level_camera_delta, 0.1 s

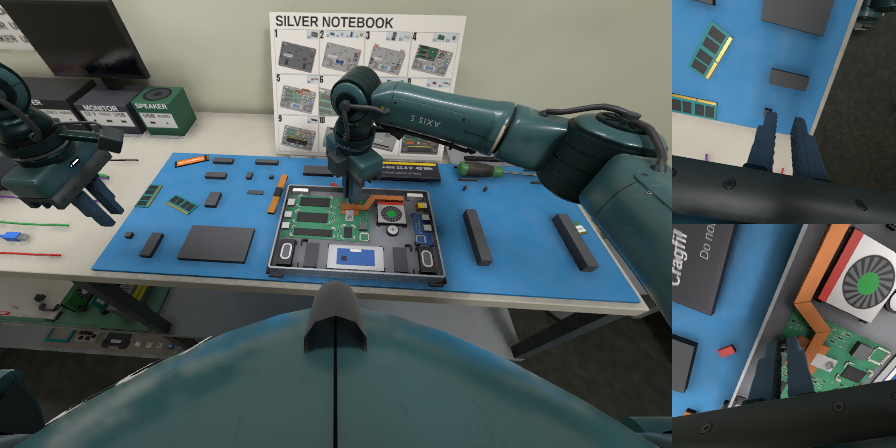R 31 403 398, 0 100 0, 55 0 -83, 8. L -374 340 292, 0 100 0, -6 0 -100, 16. Base. Head 0 52. Camera 441, 0 78 62, 100 0 0

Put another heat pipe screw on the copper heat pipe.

R499500499500556500492 L500500500 B500500500
